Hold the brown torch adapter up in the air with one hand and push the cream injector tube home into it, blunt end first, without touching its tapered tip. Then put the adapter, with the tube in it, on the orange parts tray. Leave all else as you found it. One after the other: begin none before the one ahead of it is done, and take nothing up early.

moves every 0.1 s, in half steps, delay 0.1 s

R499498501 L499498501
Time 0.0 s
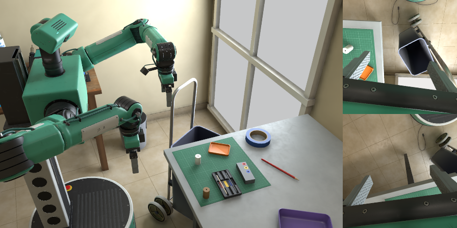C535 R461695459500600500482500598110e397628394 L491687544499600501481499598110e462642631

R499502501 L499504501
R496516501e503518500 L496516501e501520499
R496532501e503536500 L496532501e500536500
R497546500e503546500 L499546501e501548499
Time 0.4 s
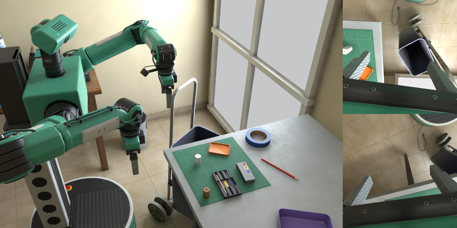C535 R460699460500600500482500598110e397631393 L490691544499600501481499598110e462645631

R499550501e506546500 L499550501e503548500
R499548501e507546499 L499548501e503548500
R497542503e504544499 L497542503e501544499
R496540501e503542500 L497540503e501544499
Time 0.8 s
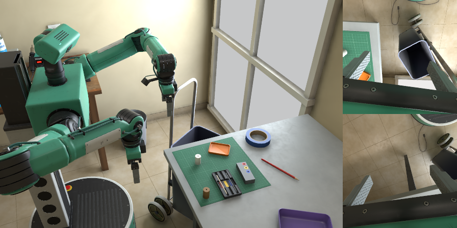C535 R461710460499600500482500598110e397641393 L491701544499600501481499598110e462655631

R497534500e501538501 L496534501e501540499
R499524501e499536501 L499524501e500534497
R499508501e500522503 L499510501
hold
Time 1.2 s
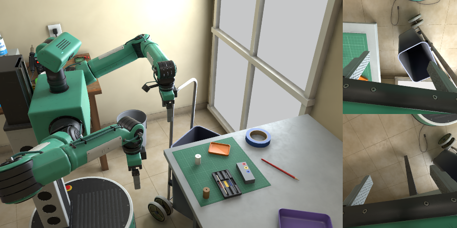C535 R461715459500600500482500598110e397648394 L491707544499600501481499598110e462662631

hold
hold
hold
R516500501500490500500 L501502487494492503500
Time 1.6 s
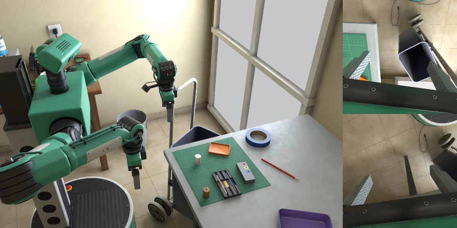C535 R461715459500600500482500598110e397648394 L491707544499600501481499598110e462662631

R534498500501480499500 L504506473487484504500
R548498500501476499500 L510512462482478507500
R552498499501474499500 L511514455480474508500
R552498499501472499500 L513514451479472510500
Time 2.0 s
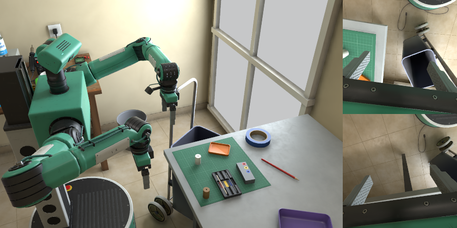C535 R470715459500600501466499594110e405650393 L493709536495599489466509594110e464666629

R551498500501470499460 L514514449477472511460
R551498500500470497500 L514512449476470510500
R552498499501472496500 L514512449476470510500
R552498499503472497500 L514512449477470508500
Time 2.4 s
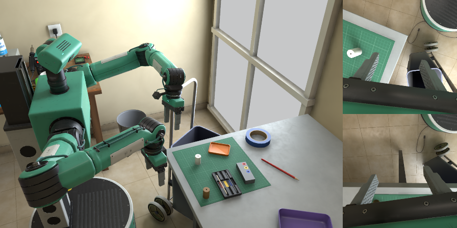C535 R482715459501600502446498584070e414651394 L496712525492595471445520581070e466673626

R552498499501472499500 L516512448477470508500
R552496502501472499500 L516512448476472510500
R552496502501472499500 L516512451476472510500e507528490
R552498499503472497500 L516512451476470510500
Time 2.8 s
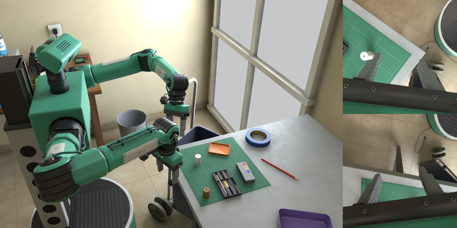C535 R493714458500600504430497571070e422649397 L500715514493589455428527564070e468679623

R552498499501470496500 L517510449477470508500
R552496499500470497500 L517510449477470508500
R551496500501472499500 L519510451476470510500
R551498500501472499500 L519512451476470510500
